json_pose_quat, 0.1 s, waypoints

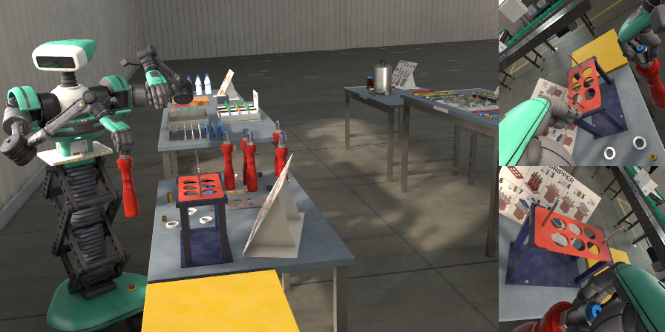R 529 -17 358, 1 -1 -100, 90 43 1, 20, tips 16 29 124, 21 64 126, 4 64 126, -12 57 122, -28 59 109. L 399 204 486, -1 0 -100, -97 25 1, 96, tips 15 12 123, 21 -106 124, 4 -106 125, -13 -107 122, -28 -104 102. Base. Camera 2227 -796 799, -75 60 -28, 64 77 -5
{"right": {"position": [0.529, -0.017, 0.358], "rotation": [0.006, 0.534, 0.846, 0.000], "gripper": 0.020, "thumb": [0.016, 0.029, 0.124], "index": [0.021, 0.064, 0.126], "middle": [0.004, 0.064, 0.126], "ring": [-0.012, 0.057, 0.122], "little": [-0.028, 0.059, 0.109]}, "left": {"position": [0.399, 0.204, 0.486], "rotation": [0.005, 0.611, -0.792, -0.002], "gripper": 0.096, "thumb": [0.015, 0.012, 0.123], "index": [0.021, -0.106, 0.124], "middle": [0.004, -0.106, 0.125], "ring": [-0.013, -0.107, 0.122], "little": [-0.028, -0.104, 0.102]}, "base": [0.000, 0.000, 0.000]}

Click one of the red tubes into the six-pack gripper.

{"right": {"position": [0.528, -0.018, 0.360], "rotation": [0.002, 0.535, 0.845, 0.000], "gripper": 0.005, "thumb": [0.017, 0.052, 0.116], "index": [0.021, 0.049, 0.121], "middle": [0.005, 0.056, 0.122], "ring": [-0.012, 0.058, 0.122]}, "left": {"position": [0.397, 0.203, 0.486], "rotation": [0.000, 0.614, -0.789, -0.005]}, "base": [0.034, 0.015, -0.157]}
